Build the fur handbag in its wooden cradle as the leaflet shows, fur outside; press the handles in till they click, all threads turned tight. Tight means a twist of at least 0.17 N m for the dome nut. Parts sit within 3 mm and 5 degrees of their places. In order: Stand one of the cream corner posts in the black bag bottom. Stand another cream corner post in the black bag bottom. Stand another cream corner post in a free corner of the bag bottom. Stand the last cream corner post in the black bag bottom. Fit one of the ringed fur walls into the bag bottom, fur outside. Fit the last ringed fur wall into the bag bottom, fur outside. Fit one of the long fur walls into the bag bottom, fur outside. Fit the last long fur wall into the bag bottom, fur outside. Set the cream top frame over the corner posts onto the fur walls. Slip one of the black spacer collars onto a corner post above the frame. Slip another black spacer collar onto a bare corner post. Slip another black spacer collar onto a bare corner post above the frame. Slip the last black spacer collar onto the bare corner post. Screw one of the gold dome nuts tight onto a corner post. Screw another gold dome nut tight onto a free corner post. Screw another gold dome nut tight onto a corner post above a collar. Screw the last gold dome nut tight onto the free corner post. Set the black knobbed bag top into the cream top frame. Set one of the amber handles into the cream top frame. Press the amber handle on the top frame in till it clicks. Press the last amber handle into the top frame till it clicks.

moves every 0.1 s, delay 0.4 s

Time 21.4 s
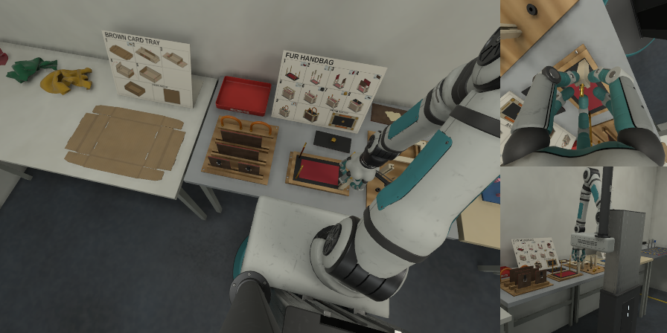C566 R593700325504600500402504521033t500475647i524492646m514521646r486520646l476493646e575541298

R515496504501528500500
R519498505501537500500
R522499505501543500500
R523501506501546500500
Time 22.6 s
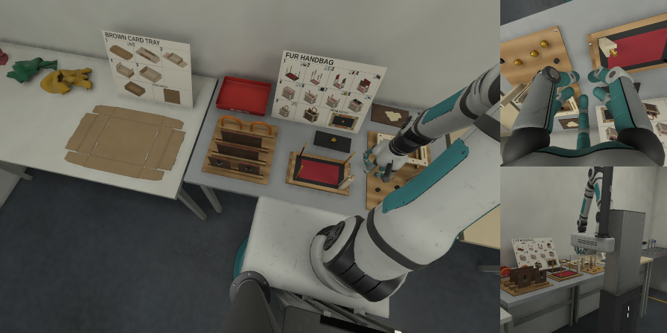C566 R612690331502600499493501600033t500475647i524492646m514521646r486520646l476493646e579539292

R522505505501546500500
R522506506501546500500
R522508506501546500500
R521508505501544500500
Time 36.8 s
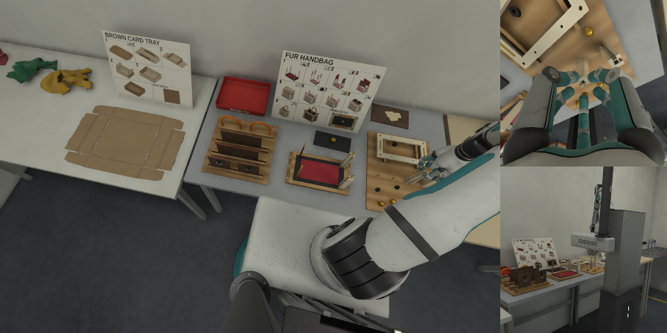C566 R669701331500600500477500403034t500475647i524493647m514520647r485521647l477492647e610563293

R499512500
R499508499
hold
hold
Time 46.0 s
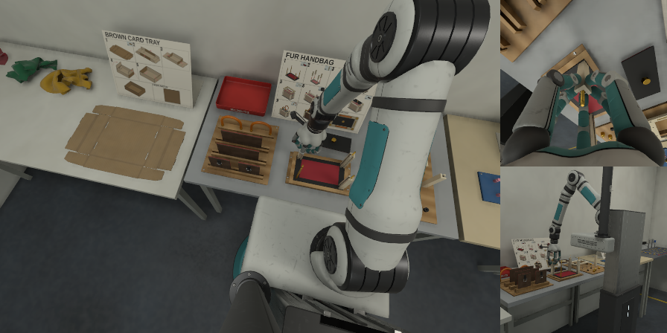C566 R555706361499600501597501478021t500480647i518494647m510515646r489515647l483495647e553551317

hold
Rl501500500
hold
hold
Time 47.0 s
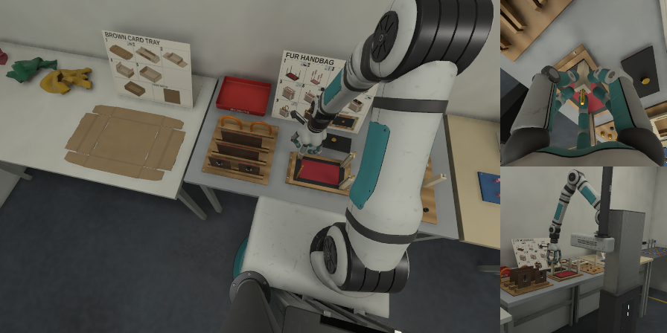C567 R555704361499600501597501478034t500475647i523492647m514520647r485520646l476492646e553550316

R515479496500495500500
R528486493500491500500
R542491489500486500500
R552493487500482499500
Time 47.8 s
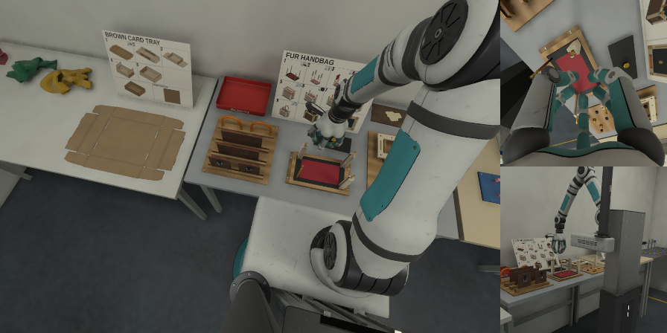C566 R569686357499600501600502495034t500475647i523492647m514520647r485520646l476492646e558539301

R560502484500479499500
R560502485500479499500
R560503485500479499500
R560503485500480499500
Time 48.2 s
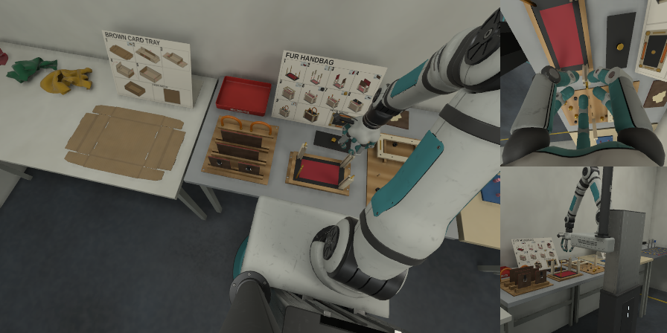C566 R595685351499600501597501525034t500475647i523492647m514520647r485520646l476492646e569539298

R560504485500480498500
R560505485500479498500
R559506485499479499500
R559507485499480499500
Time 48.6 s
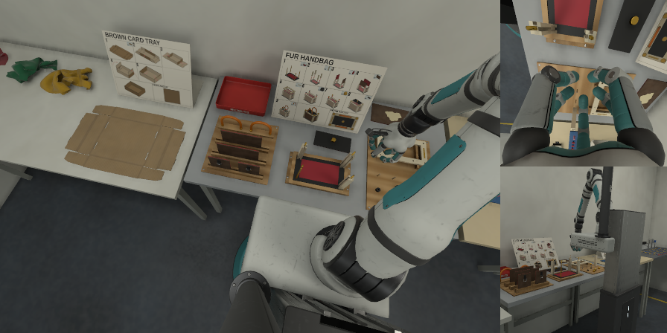C566 R620686344498600501584501554034t500475647i523492647m514520647r485520646l476492646e581542296

R559508486500480499500
R558508486500480499500
R557510485500480499500
R554512486500481499500
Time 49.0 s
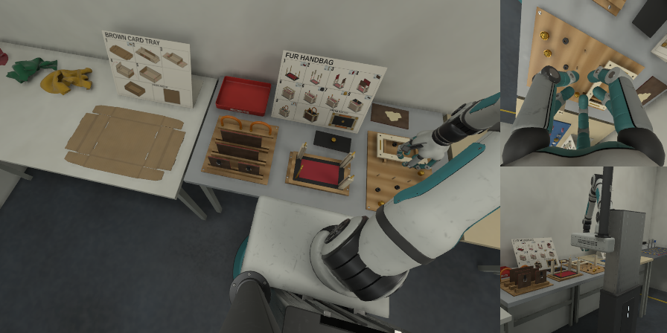C566 R647689337499600500563500577034t500475647i523492647m514520647r485520646l476492646e594548294

R544513488500484499500
R533513491500488499500
R519513495500493499500
R507511498500497499500
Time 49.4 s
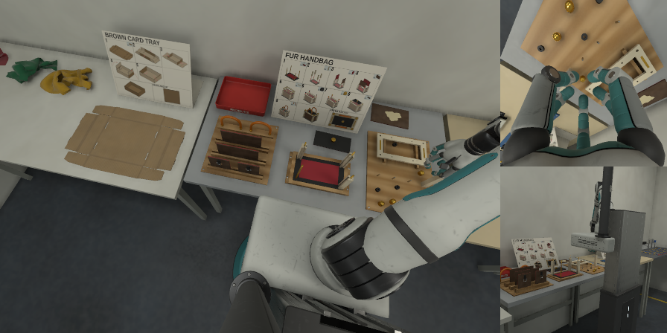C566 R672693331499600500537500593034t500475647i523492647m514520647r485520646l476492646e608559292

R500506499
hold
hold
hold
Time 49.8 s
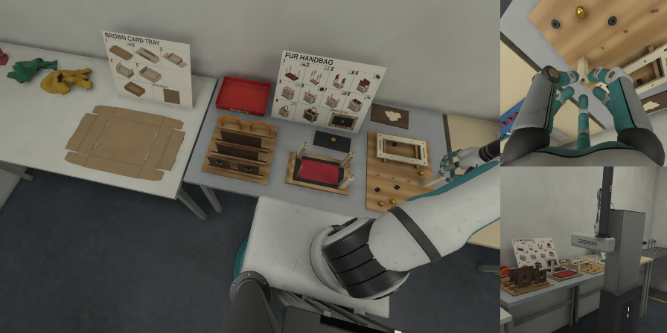C566 R684700328499600500523500597034t500475647i523492647m514520647r485520646l476492646e616570291

R499499500
hold
R499502500500500499500
R498507500
R498512500
R499514500501500499500
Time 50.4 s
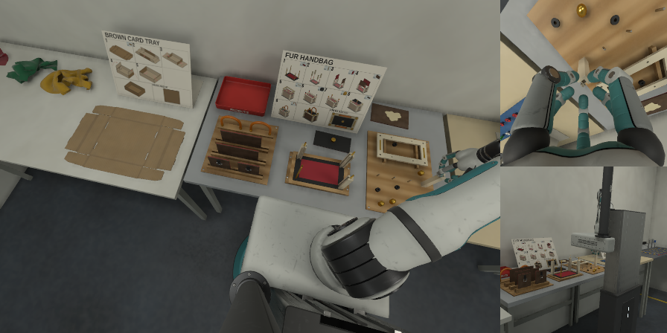C566 R685701328499600500522500597034t500475647i523492647m514520647r485520646l476492646e617571291

R499512500
R499508499
hold
hold
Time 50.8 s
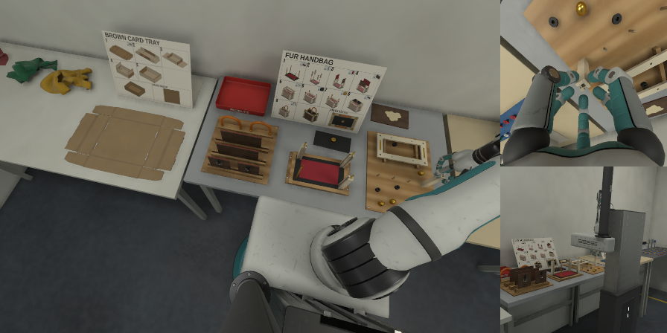C566 R685705328500600500522500597034t500475647i523492647m514520647r485520646l476492646e618573292

Rt500502500i498501500m499499500r501499500l501501500
Rt500506500i495502500m497496500r503497500l504502500
hold
Rt500506500i495502500m497496500r503496500l504501500
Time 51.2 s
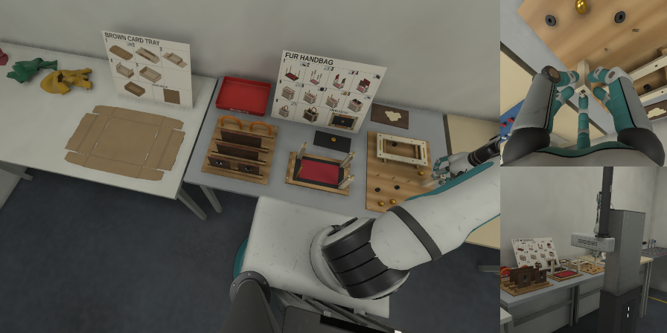C566 R685708328501600501522499597034t500475647i523492647m514520647r485520646l476492646e619575292

Rt500506500i495502500m497496500r503496500l505501500
Rt500506500i495502500m497496500r503496500
Rt500500499i497501500m500499500r503496500l505502500
Ri499500499r500500499l505502500
Rt500504498i497501498m498497498r501498498l501501499
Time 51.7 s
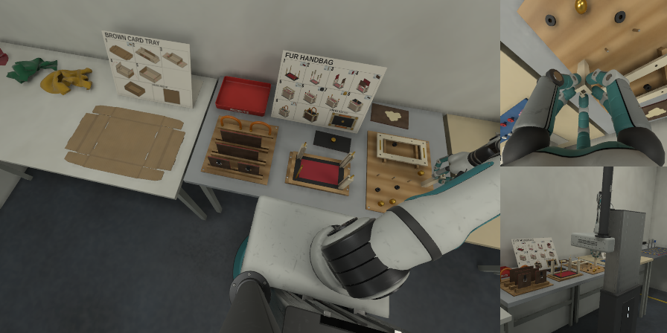C566 R685708328501600501522499597025t500481647i519494647m512516647r488517646l480494646e619575292

Rt500509497i491503495m494492496r504494496l505502496
Rt500512496i485505493m491488493r508489494l510503493
Ri487504493m493489493
Rm494489494l510502495
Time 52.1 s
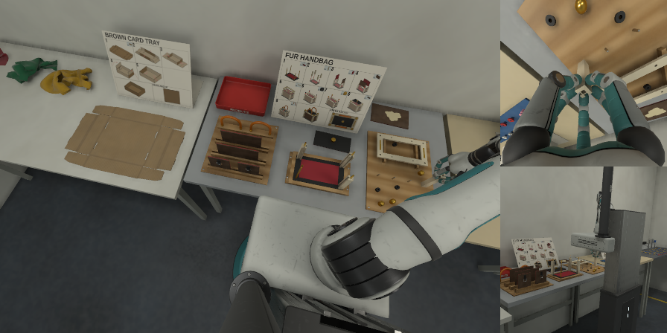C566 R685708328501600501522499597022t500482647i517494648m511516648r489515647l484495647e619575292

hold
Rt500510495l511502495
hold
Ri487503493m494488493r507489493l511502494
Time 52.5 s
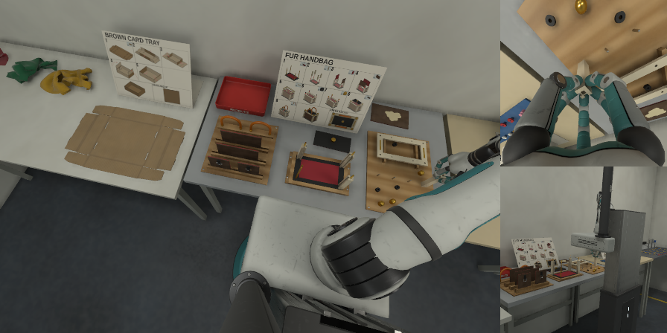C566 R685708328501600501522499597018t500484647i516495647m509515647r490515647l484496646e619575292

Rt500511494r507488493
Ri486504493m494487493l512502494
R497499500500500500500
Ri485504492l512502493
R497499499m494486492r507487493l513502493
R498499499t500512494
Rr507487492
Ri484504491l513502492
R499496499t500513493m494485492l514503492
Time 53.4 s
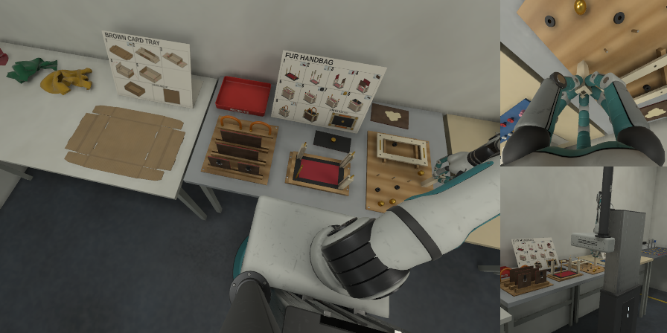C566 R684708328501600500522499597018t500484647i516495647m509515647r490515647l485495646e619575292

R499490499m493485491r507487492
R499480499i483505490
R498471500
R492468500
R481472500
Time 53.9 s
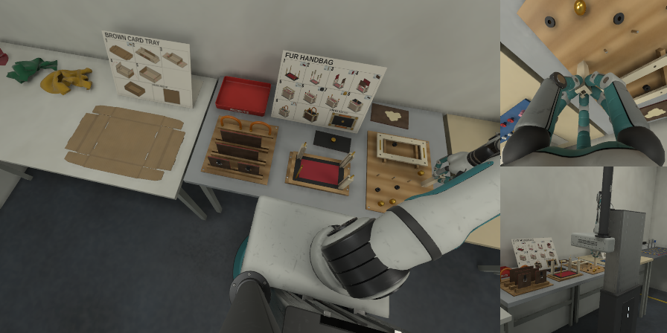C566 R684708328501600500522499597018t500484647i516495647m509514647r491514646l485495646e619575292

R468476501
R454477502
R444477502m494485492l514502492
R439478502
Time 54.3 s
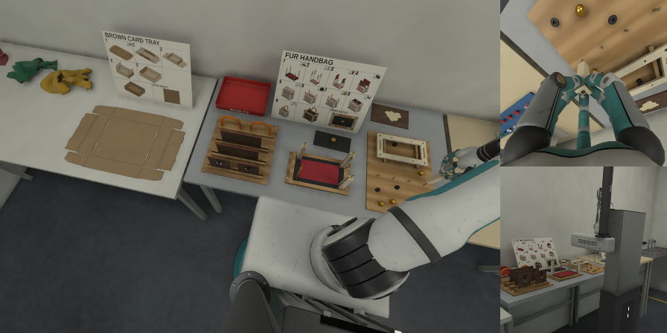C566 R683697328501600501522499597017t500484647i516495647m509514647r491514646l485495646e615567291

R437480502500500501500
R437481502
R438482503
R437483503
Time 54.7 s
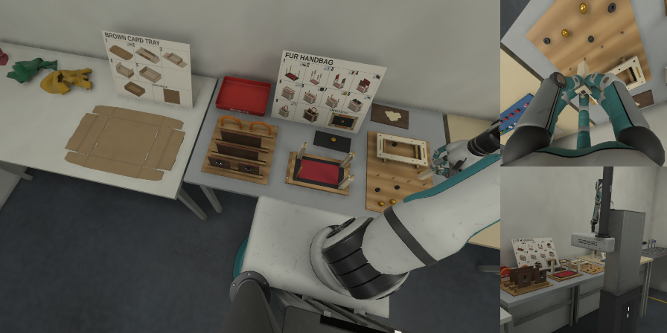C566 R665688329501600501522499597017t500484647i516495647m509514647r491514646l485495646e603553289

R437484502m495485492r506487493
R437485502
R437486502
R437486503501500502500
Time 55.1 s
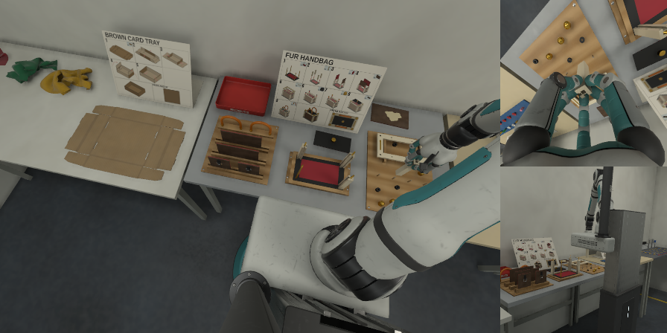C566 R638679331501600501522499597017t500484647i516495647m509514647r491514646l485495646e586540287

R437487503
R437488503
R437488503
R437489503
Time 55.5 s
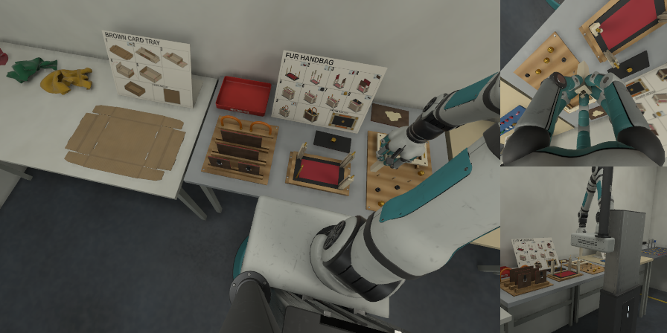C566 R610673333501600501522499597017t500484647i516495647m509514647r490514646l485495646e570532281

R437492503
R438494503
R445497503
R457501502
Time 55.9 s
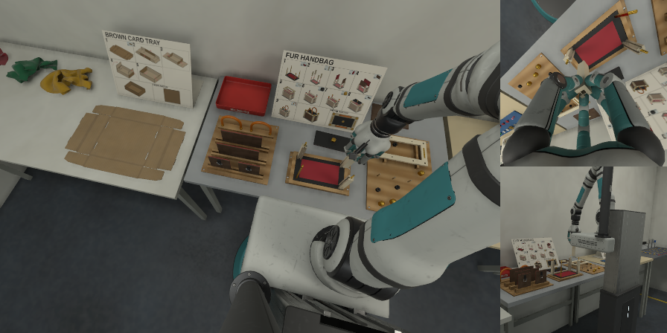C566 R583668335501600501523498597017t500484647i516495647m509514647r490514646l485495646e557527273

R471506501
R485510501
R495509501t500514492i482505489m496485492r505487493
hold
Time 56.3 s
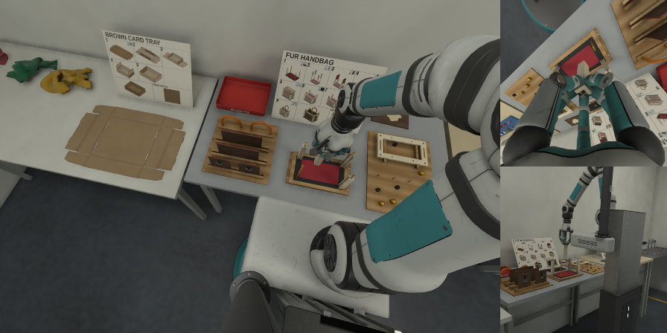C566 R557665337501600501523498597017t500484647i516495647m509514647r490514646l485495646e551526269

R501500499
R501499499500501501500
hold
hold
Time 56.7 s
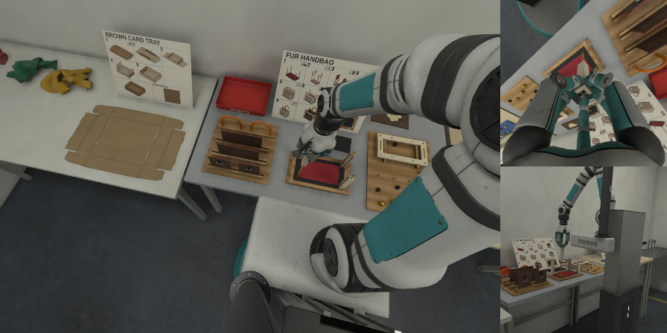C566 R548669337500600501522499597017t500484647i516495647m509514647r490514646l485495646e549527273

hold
hold
R503500498
hold
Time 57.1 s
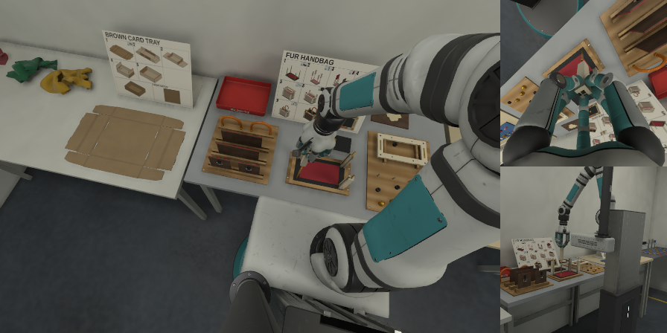C566 R548669337499600501523499597018t500484647i516495647m509514647r490514646l485495646e549527273

R502500499
hold
hold
R501502499
R500504500500500499500
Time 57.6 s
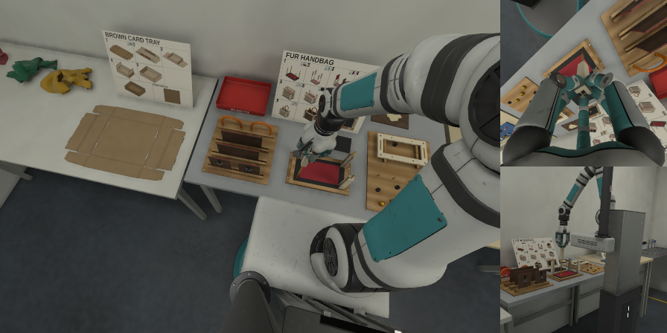C566 R549669337499600501523499597018t500484647i516495647m509514647r490514646l485495646e549527273

R500506500
R500506499
R501505499
R501504499
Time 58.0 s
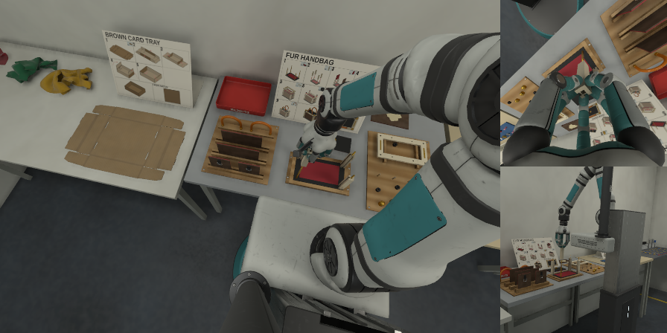C566 R549670337499600501523499597018t500484647i516495647m509514647r490514646l485495646e549527274

Ri483504490r504488494l514501492
hold
hold
R501504499500501500500
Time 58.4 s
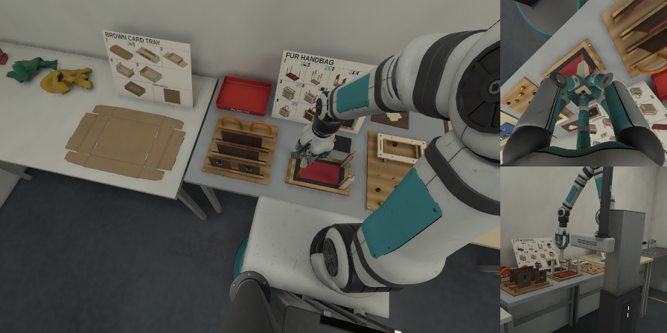C566 R548673337500600501523499597018t500484647i516495647m509514647r490514646l485495646e549528277

R501511498
R501520499
R501528499500501501500
R501532499
